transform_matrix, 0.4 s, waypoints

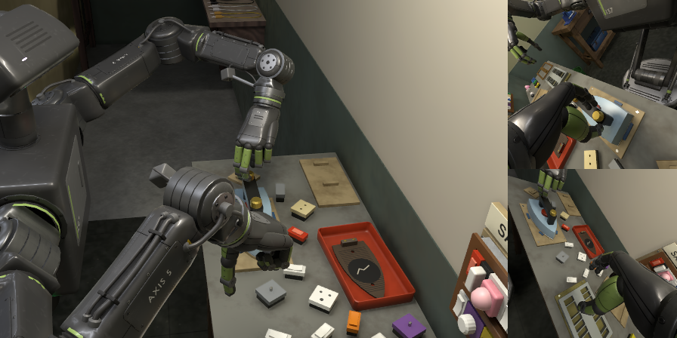R 379 -275 212, 0 0 -100, 82 57 0, 68, tips 15 5 125, 24 88 126, 6 88 126, -10 40 66, -21 39 59. L 439 118 135, 0 1 -100, 50 87 1, 36, tips 15 -22 124, 23 -72 126, 6 -73 125, -10 -41 63, -22 -39 58. Base. Camera 271 -856 782, 15 82 -55, 99 -16 3
right matrix: -0.569 0.823 -0.002 0.379 0.823 0.569 0.004 -0.275 0.004 0.000 -1.000 0.212; gripper: 0.068; thumb: 0.015 0.005 0.125; index: 0.024 0.088 0.126; middle: 0.006 0.088 0.126; ring: -0.010 0.040 0.066; little: -0.021 0.039 0.059
left matrix: -0.865 0.501 0.004 0.439 0.501 0.865 0.013 0.118 0.003 0.014 -1.000 0.135; gripper: 0.036; thumb: 0.015 -0.022 0.124; index: 0.023 -0.072 0.126; middle: 0.006 -0.073 0.125; ring: -0.010 -0.041 0.063; little: -0.022 -0.039 0.058
base: 0.000 0.000 0.000

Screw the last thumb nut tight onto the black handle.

right matrix: -0.569 0.823 -0.002 0.378 0.823 0.569 0.004 -0.275 0.004 0.001 -1.000 0.212; middle: 0.006 0.089 0.126
left matrix: -0.964 -0.266 -0.003 0.438 -0.266 0.964 0.009 0.118 0.000 0.010 -1.000 0.135; middle: 0.007 -0.073 0.125; ring: -0.010 -0.041 0.065; little: -0.021 -0.039 0.059
